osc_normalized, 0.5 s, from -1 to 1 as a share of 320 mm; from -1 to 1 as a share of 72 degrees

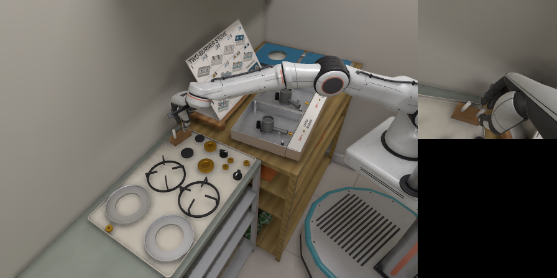R 699 577 88, 12 -1 -99, 99 -10 12, 23, tips 22 44 177, 34 88 178, 9 88 178, -14 57 94, -30 55 84. Base. Camera -181 983 942, 61 -36 -71, -58 -81 -8

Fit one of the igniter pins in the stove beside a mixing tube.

[0.000, -0.001, -0.022, 0.000, 0.000, 0.000, 0.69, -0.001, 0.006, 0.000, 0.000, -0.003, -0.002, 0.000, -0.006, 0.000, 0.000, 0.000, 0.000, 0.000, 0.000, 0.000, 0.000, 0.000, 0.000]
